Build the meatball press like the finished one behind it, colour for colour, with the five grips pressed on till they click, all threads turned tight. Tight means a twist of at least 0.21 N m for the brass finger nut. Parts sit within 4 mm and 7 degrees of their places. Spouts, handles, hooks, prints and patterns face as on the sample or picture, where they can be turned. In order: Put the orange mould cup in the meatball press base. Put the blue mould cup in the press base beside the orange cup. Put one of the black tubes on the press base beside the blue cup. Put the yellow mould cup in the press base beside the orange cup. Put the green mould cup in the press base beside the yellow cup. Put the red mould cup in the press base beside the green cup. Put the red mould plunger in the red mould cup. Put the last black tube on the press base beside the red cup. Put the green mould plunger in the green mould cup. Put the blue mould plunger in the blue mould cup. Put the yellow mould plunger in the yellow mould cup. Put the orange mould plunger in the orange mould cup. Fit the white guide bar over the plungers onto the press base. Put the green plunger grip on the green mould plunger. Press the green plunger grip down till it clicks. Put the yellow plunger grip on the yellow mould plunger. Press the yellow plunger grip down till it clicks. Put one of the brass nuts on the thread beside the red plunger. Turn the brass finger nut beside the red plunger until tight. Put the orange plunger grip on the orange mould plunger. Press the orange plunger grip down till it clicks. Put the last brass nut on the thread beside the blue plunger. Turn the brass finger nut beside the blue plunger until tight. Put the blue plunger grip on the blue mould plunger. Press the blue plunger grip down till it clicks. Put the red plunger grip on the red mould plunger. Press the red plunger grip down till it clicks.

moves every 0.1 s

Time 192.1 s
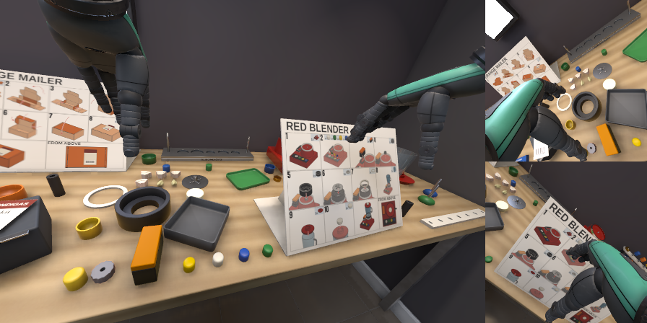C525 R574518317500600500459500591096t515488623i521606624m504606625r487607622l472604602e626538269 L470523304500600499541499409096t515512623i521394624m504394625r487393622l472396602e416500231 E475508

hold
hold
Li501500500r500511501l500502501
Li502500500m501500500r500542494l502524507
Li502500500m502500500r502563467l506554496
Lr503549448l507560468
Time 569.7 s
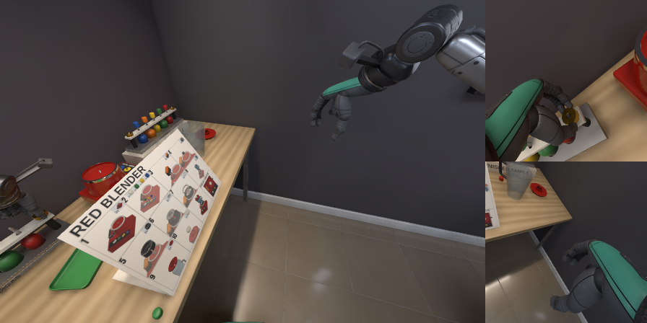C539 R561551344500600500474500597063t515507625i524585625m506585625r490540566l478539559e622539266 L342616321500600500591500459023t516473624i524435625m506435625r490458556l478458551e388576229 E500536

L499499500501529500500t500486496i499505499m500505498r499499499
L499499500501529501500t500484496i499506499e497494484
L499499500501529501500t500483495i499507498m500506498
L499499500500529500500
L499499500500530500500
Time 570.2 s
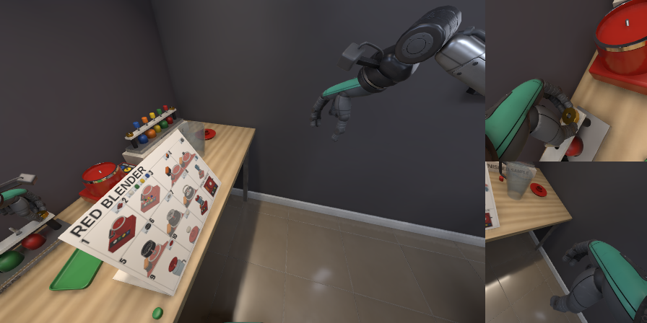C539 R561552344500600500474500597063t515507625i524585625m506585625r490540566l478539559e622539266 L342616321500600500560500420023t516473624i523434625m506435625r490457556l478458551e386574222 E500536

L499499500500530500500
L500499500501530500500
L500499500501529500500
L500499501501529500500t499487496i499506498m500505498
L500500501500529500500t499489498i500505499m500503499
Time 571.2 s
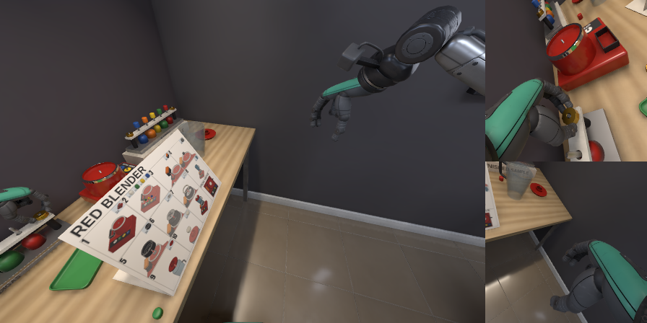C539 R561552344500600500474500597063t515507625i524585625m506585625r490540566l478539559e622539266 L342616321500600500489500401025t515474624i523434625m506435625r490457556l478458551e384570229 E500536

L500499500500490500500t501502500i500498500m500498500
L500498500500483500500t501502500i500497500m500497500
L501498500500477500500t501503500i500496500m500497500
L500498500500473500500t500504500i500496500m500495500r500502503l500500502
L500499499500471500500t500502500r500502506l501502505
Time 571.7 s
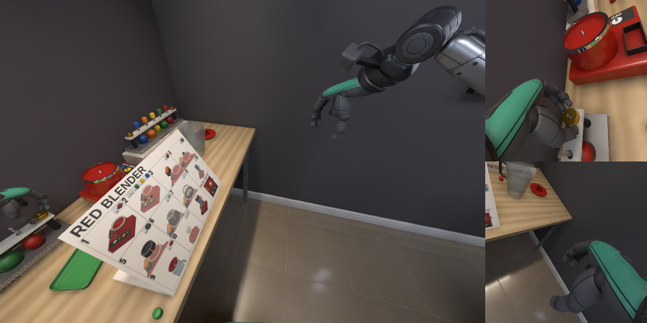C539 R561552344500600500474500597063t515507625i524585625m506585625r490540566l478539559e622539266 L342616321500600500524500403034t515478624i524429625m506429625r490459558l478458552e385571223 E500536

L500499500500470500500t500501500m500497500r500501505l500501503
L500499500500470500500l501502504
L500500500500470500500r500500502l501501504e500501499
L500500500500470500500l501501503
L500500500500470499500r500500502
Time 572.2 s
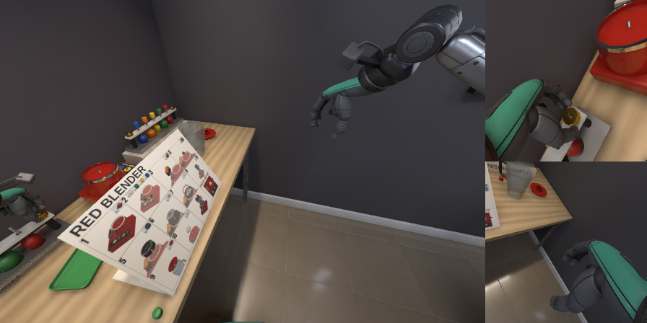C539 R561551344500600500474500597063t515507625i524585625m506585625r490540566l478539559e622539266 L342616321500600500564500423036t515479624i524428625m506428625r490459563l479461558e385572221 E500536

L500499500500471499500r500500502l500500501
L500500500499471499500r500500502
L501500501499471500500r500500502
L500500501500471500500
L500499500500472500500
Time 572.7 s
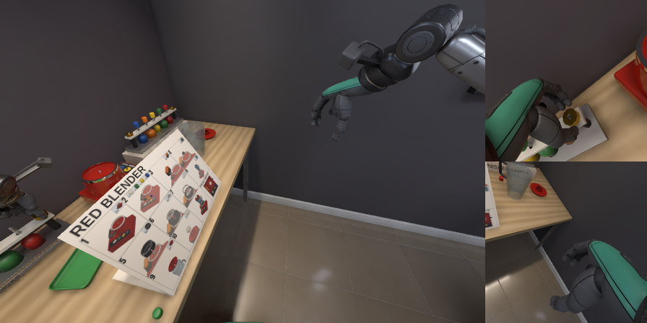C539 R561551344500600500474500597063t515507625i524585625m506585625r490540566l478539559e622539266 L342615321500600500595500469036t515479624i524428625m506428625r490459566l478461559e386573228 E500536

L500499500500472500500
L501500500500472500500
L501500500500471499500
L501499500499469499500
L501499500499467499500
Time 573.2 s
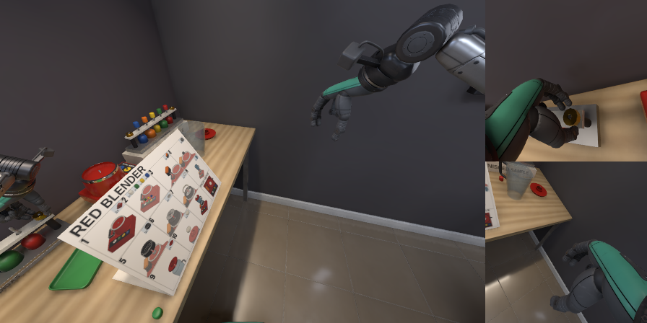C539 R561551344500600500474500597063t515507625i524585625m506585625r490540566l478539559e622539266 L342615321500600500598500519036t515479624i524428625m506428625r490459566l478461559e389576241 E500536

L501500501499465500500
L500502501500468500500
L500502501500473500500
L500502499499483500500
L501500499499492500500
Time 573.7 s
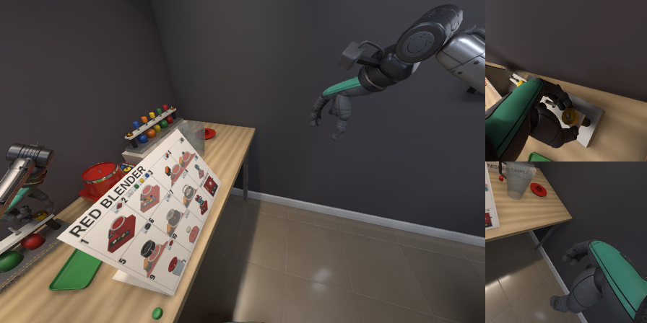C539 R561551344500600500474500597063t515507625i524585625m506585625r490540566l478539559e622539266 L342616321500600500580500560036t515479624i524428625m506428625r490459566l478461559e395575257 E500536

hold
hold
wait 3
L499500500
hold
hold
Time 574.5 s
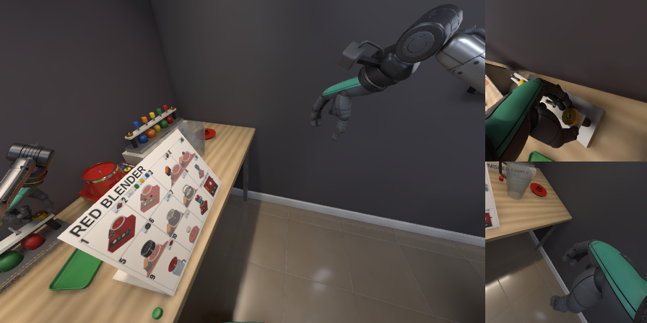C539 R561551344500600500474500597063t515507625i524585625m506585625r490540566l478539559e622539266 L342616321500600500580500560036t515479624i524428625m506428625r490459566l478461559e395575258 E500536

Lm500501500
Lt500495500i500505500m500505500
hold
Lt500495500i500505500m500505500
Lt500496500i500504500m500504500
Lt500497500i500501500m500501500
Lt500493498i500502499m500502498r500500498l501500498
Lt501488497i499504499m500504498r500500497
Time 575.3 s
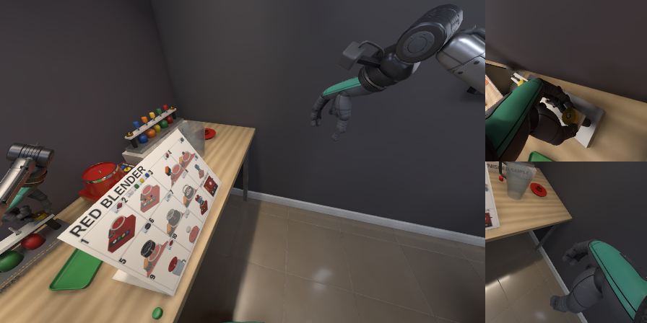C539 R561551344500600500474500597063t515507625i524585625m506585625r490540566l478539559e622539266 L342616321500600500580500560025t515474625i524434625m506434625r490459565l479461559e395575258 E500536

Ll501500497
L499499499500505500500t501488497i499506499m500506499r500500497
L499499499500513500500t501488497i499507498r500500497l501500498e491500483
L499499499501523500500t501487497m500506498l500500498
L499499499501531500500t501485496i499507498m500506498r500499497l500500498
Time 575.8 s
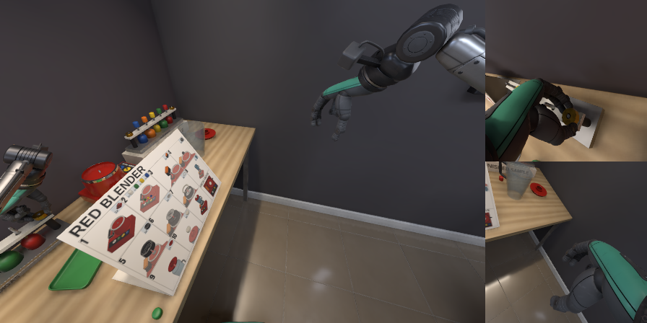C539 R561551344500600500474500597063t515507625i524585625m506585625r490540566l478539559e622539266 L342616320500600500588500547023t516473624i523435625m506435625r490460561l479461555e393575252 E500536

L499499499501535500500t501483495i499508498m500507497l500500498
L499499499500535501500r500499497l500499498
L499499500500533501500m500506498l500499498
L499499500500531500500t499483495r500499498
L499499500501530500500
